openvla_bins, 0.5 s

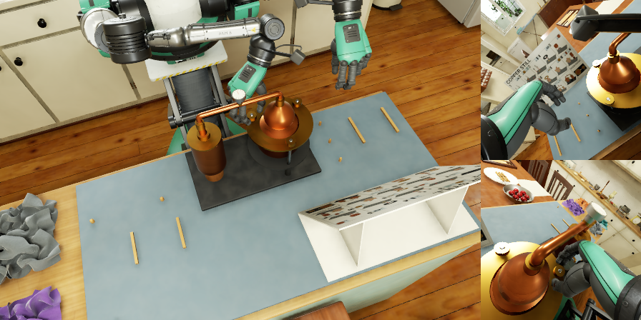R 31 -118 928, 15 60 78, -75 59 -31, 35, tips 14 21 123, 23 69 125, 5 74 125, -10 42 59, -22 40 54. L 243 -206 883, 6 51 86, -17 -84 51, 34, tips 15 -22 124, 23 -71 126, 6 -72 125, -10 -40 66, -22 -39 59. Base. Camera 929, -7 -51 -85

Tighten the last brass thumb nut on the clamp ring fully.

128 128 128 128 128 128 93 136 140 130 128 129 128 128 127 128 128 128 132 128 127 132 128 128 128 128 128 128 91 128 128 128 128 128 128 128 128 128 128 128 128 128 128 128 128 128 128
